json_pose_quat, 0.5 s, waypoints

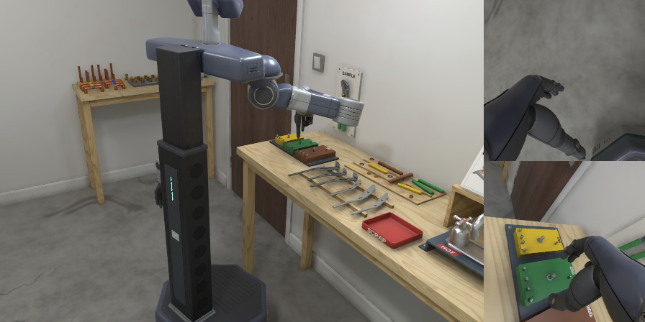R 478 -67 948, 4 2 -100, 84 54 4, 66, tips 15 8 124, 24 87 125, 6 90 125, -10 41 66, -21 40 60. L 107 468 496, -9 -47 -88, -15 -87 48, 96, tips 15 12 123, 21 -106 124, 4 -106 125, -13 -107 122, -28 -104 102. Base. Camera -947 -1185 1612, 63 66 -41, 72 -69 0
{"right": {"position": [0.478, -0.067, 0.948], "rotation": [0.012, 0.481, 0.876, 0.016], "gripper": 0.066, "thumb": [0.015, 0.008, 0.124], "index": [0.024, 0.087, 0.125], "middle": [0.006, 0.090, 0.125], "ring": [-0.010, 0.041, 0.066], "little": [-0.021, 0.040, 0.060]}, "left": {"position": [0.107, 0.468, 0.496], "rotation": [0.246, 0.965, -0.082, -0.025], "gripper": 0.096, "thumb": [0.015, 0.012, 0.123], "index": [0.021, -0.106, 0.124], "middle": [0.004, -0.106, 0.125], "ring": [-0.013, -0.107, 0.122], "little": [-0.028, -0.104, 0.102]}, "base": [0.000, 0.000, 0.000]}

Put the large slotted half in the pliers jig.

{"right": {"position": [0.404, -0.254, 0.938], "rotation": [-0.001, 0.355, 0.935, 0.001], "gripper": 0.033, "thumb": [0.015, 0.024, 0.124], "index": [0.024, 0.070, 0.125], "middle": [0.006, 0.070, 0.125], "ring": [-0.010, 0.040, 0.066], "little": [-0.021, 0.040, 0.059]}}
